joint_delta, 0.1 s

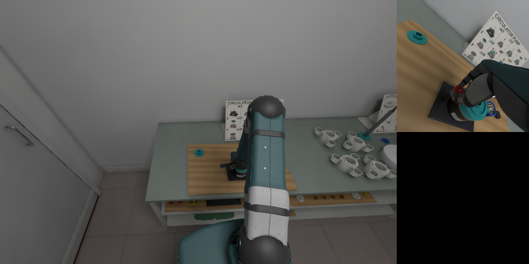R joints 19 56 120 -33 0, 515 -142 868, 0 0 -100, 95 -32 0, 11, tips 16 28 125, 15 63 126, 6 45 76. Torso joints 787. Camera 19 158 1739, 67 -12 -73, -18 -98 0

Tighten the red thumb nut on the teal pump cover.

R500500500501500505t501496500i499505500m500500499
